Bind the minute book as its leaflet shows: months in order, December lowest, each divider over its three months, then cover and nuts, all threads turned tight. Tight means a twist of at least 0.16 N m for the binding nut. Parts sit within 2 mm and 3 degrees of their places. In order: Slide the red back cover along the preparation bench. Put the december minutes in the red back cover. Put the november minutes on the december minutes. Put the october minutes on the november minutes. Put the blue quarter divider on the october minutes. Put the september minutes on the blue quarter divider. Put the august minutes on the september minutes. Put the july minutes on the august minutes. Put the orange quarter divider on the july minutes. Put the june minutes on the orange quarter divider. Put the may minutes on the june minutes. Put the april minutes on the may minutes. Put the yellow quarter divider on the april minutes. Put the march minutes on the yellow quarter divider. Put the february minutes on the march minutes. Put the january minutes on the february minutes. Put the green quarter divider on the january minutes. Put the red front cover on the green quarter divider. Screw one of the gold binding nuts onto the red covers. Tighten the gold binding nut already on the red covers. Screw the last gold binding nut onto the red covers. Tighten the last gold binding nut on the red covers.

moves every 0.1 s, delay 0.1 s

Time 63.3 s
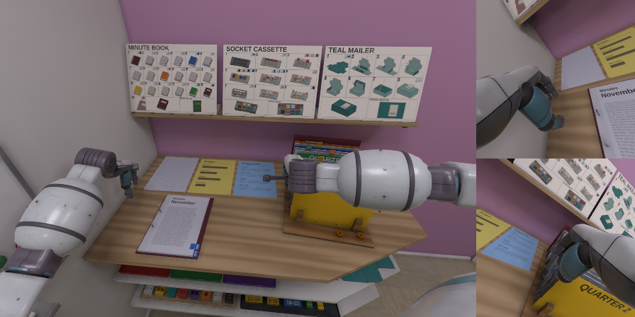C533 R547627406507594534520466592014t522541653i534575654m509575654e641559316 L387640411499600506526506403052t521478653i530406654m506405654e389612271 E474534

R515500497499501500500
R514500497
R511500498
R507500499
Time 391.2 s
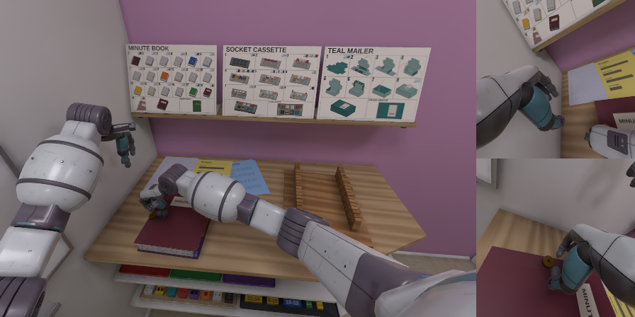C533 R410667399495600502412495547016t522533633i526583635m509554593e540615338 L389610419499600505526505403052t521478653i530406654m506406654e395599285 E474534

R489498477
R482499478t504501500
R482500480t505502499
R501500482
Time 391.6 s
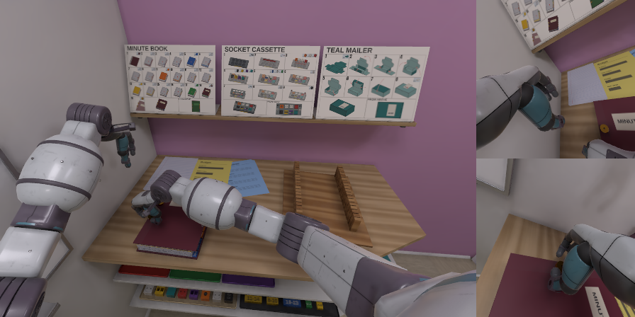C533 R404666391494600502412494547016t524532633i526583635m509554593e536618336 L389609420498600506525506403052t521478653i530406654m506406654e394599285 E474534

R522501486t501501500
R525501501t499500500
R515499515
R509499521
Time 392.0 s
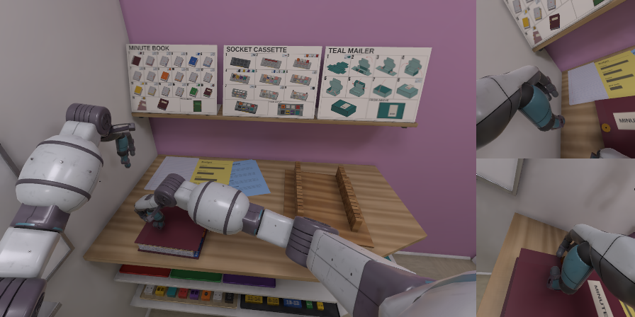C533 R411666390494600502412493547016t525533633i526584635m509554593e543619335 L389609420499600506525506403052t521478653i530406654m506406654e393599285 E474534

R511501522
R517501522
R516501519i500494498
R498500519
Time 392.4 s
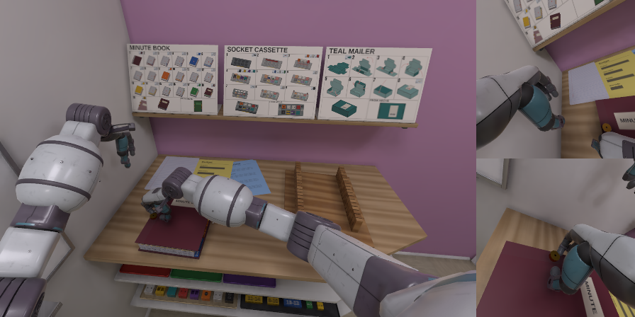C533 R417667399495600502412494547016t524533633i526583635m509554593e546617337 L389610419499600505525506403052t521478653i530406654m506406654e394599285 E474534

R478499516
R476500500i500501500
R485502484i500501501
R491501477e502505496
